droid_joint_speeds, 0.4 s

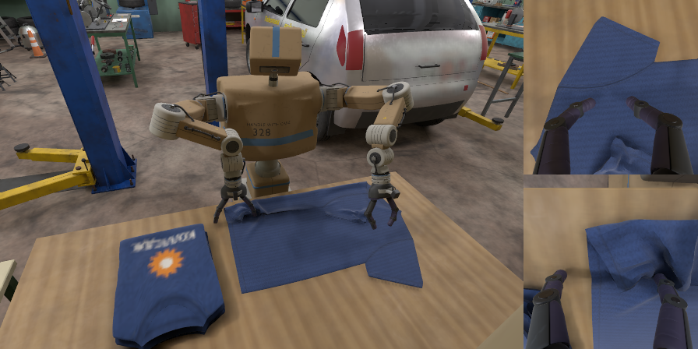R joints 114 31 -117 125 -67 0 90, 350 -228 802, 9 0 -100, 0 100 0, 126, tips 0 -74 146, 0 74 147. L joints 116 27 -123 91 -55 -4 -116, 557 250 851, 45 0 -90, 0 -100 0, 45, tips 0 31 146, 0 -31 146. Torso joints 390. Base. Camera 1132 -354 1574, -78 22 -59, 26 96 2

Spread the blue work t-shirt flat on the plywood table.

[0.00, 0.04, -0.01, -0.01, 0.00, 0.00, -0.05, 0.00, 0.000, 0.000, 0.000, 0.000, 0.000, 0.000, 0.05, 0.05, 0.02, 0.06, 0.05, -0.16, -0.01, 0.64, 0.000, 0.000, 0.000, 0.000, 0.000, 0.000, 0.000, 0.000, 0.000, 0.000]
